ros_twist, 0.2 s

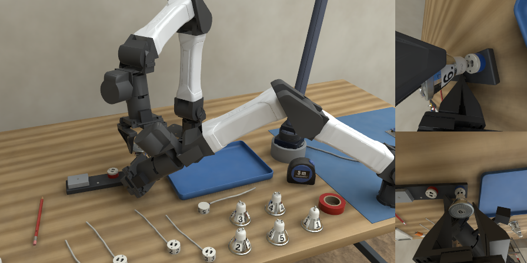R 319 -291 87, 14 22 -97, -87 49 -1, 49. L 367 -297 22, 22 -79 -58, -12 56 -82, 0. Camera 1015 349 643, -73 -48 -48, -55 83 0

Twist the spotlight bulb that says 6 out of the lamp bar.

right_twist: {linear: {x: -0.003, y: 0.000, z: 0.007}, angular: {x: 0.00, y: 0.01, z: 0.00}}
right_gripper: {position: 0.044}
left_twist: {linear: {x: 0.000, y: 0.000, z: 0.000}, angular: {x: 0.00, y: 0.00, z: 0.00}}
left_gripper: {position: 0.000}
